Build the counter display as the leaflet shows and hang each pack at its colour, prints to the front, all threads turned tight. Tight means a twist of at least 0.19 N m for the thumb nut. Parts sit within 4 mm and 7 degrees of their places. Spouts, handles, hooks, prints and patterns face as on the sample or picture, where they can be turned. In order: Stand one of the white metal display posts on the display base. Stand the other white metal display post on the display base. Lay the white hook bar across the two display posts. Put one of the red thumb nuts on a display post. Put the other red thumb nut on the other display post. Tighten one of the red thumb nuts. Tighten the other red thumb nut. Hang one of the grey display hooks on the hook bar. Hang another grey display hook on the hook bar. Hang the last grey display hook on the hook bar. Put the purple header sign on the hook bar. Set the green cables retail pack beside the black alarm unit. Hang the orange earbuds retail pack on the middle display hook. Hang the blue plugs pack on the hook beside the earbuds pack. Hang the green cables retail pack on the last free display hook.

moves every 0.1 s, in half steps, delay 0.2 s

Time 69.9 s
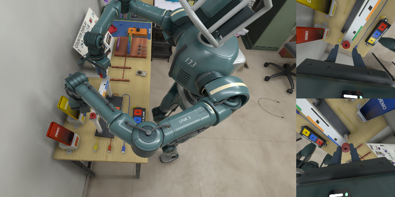C558 R451674392500600501417500556025e475614463 L447670335500600500598500519042e506618288

R513514513 L501526504500496500500
R506512508500496500500 L500514503500496500460
R502512503 L500506500500498500460
R501514502 L500502500500500500463
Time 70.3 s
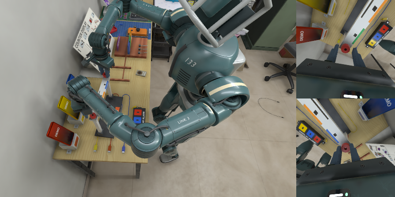C558 R454676395499600500414499551025e476615467 L447676336500600500597500523041e505622288

R500512500
R500506500 L500500500
hold
hold
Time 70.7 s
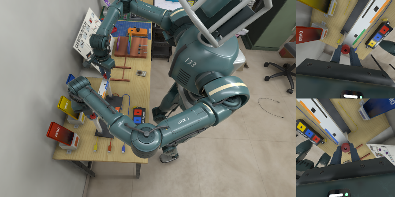C558 R454679395499600500414500550025e476616467 L447677336500600500597500523026e505622288

R498504501500524500500e499494496 L500500500500524500500
R498504501500554500500 L500500500500554500500
R500504500500586500500 L500500500500586500500e498494501
R500504500499608498500 L500500500500608497500
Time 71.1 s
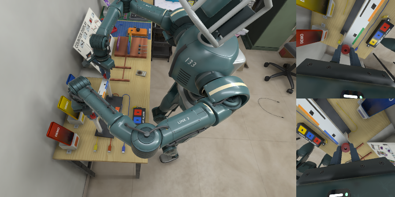C558 R454679395499600500424499565025e476615467 L447677336500600500600500505026e505622288

R500504500499618498500e500496500 L500500500500618497500
R500504500499622498500 L500500500500622497500
R500504500499624498500 L500500500500620497500
R500504500499624498500e501494502 L500500500499622496500
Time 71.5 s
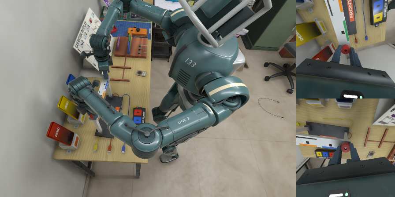C558 R454679395499600500485500599025e476615467 L447677336499600500578501437026e506621288

R500504500496624498500 L500500500498622497500
R502504499496622498500 L500500500498622497500e500494503
R502504499497622500500 L500500497498622497500
R499504498497622500500 L499500498499620498500
